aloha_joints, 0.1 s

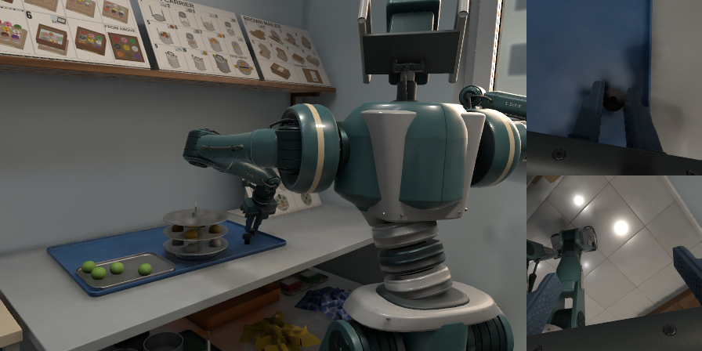R joints 44 103 -21 129 -67 102 -145, 270 -382 270, 0 0 -100, 0 -100 0, 110. L joints 87 34 -110 91 -125 63 87, 580 191 34, 47 13 -87, 28 -96 1, 21. Torso joints 394. Base. Camera -722 510 419, 95 -26 -15, -26 -97 2
[1.515, 0.600, -1.919, 1.589, -2.185, 1.099, 1.525, 0.19, 0.772, 1.799, -0.361, 2.257, -1.168, 1.785, -2.537, 1.00, 0.394, 0.000, 0.000, 0.000]

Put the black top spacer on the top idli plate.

[1.585, 0.654, -1.897, 1.667, -2.137, 1.160, 1.499, 0.00, 0.774, 1.804, -0.371, 2.261, -1.171, 1.776, -2.539, 1.00, 0.396, 0.000, 0.000, 0.000]
